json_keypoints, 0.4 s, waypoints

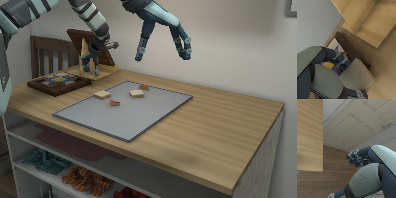R 480 -251 337, 0 0 -100, 100 0 0, 81, tips 13 -10 103, 18 89 104, 3 90 105, -11 90 102. L 412 518 77, 0 0 -100, 54 -84 0, 50, tips 13 -6 105, 20 -68 106, 5 -69 105, -8 -35 48. Base. Camera 267 -853 499, 27 88 -38, 96 -29 0
{"right": {"points": [480.2, -251.2, 457.1, 429.7, -251.1, 337.2, 530.3, -251.1, 337.1], "thumb": [12.5, -10.3, 103.3], "index": [17.8, 89.0, 104.3], "middle": [3.3, 89.6, 105.3], "ring": [-10.6, 89.9, 102.2]}, "left": {"points": [412.3, 517.6, 196.5, 431.4, 488.5, 76.5, 393.5, 547.1, 76.5], "thumb": [12.8, -6.1, 104.8], "index": [20.2, -68.5, 105.7], "middle": [5.5, -68.7, 105.0], "ring": [-8.1, -34.6, 48.5]}, "base": [0.0, 0.0, 0.000]}

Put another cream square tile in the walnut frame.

{"right": {"points": [480.2, -250.7, 457.3, 429.6, -250.6, 337.4, 530.2, -250.6, 337.2]}, "left": {"points": [354.0, 566.0, 187.3, 370.1, 544.2, 67.2, 338.7, 589.5, 67.4], "thumb": [12.5, -12.6, 104.8], "index": [20.0, -64.9, 105.6], "middle": [5.4, -65.3, 104.4], "ring": [-8.1, -34.1, 49.2]}}
